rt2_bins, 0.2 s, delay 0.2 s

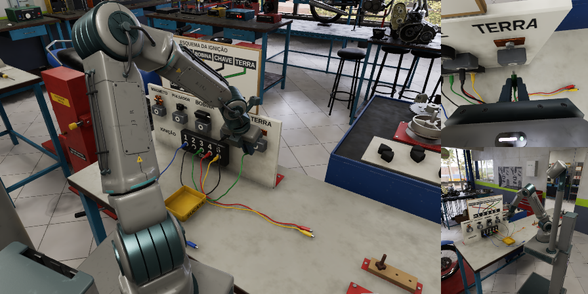R 548 -25 185, 44 -10 -89, -21 -98 1, 11. Base. Camera -230 -280 714, 77 35 -54, 41 -91 -1

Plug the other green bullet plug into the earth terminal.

0 128 128 128 128 128 128 255 128 128 128
